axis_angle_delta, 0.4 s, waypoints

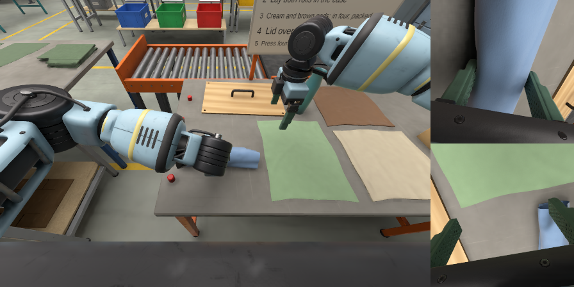R 577 -205 141, -1 0 -100, -100 1 1, 110. L 482 5 36, 55 -1 -84, 84 0 55, 58. Base. Head 0 53. Camera 197 0 478, 60 0 -80, 0 -100 0

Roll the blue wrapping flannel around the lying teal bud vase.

right position: 0.0 0.0 0.0; rotation: -0.86 -0.41 -0.32 0.2
left position: 0.0 0.0 0.0; rotation: -0.72 0.68 -0.11 0.1; gripper: 5.0
base: 0.0 0.0 0.0
head: -0.4 0.0
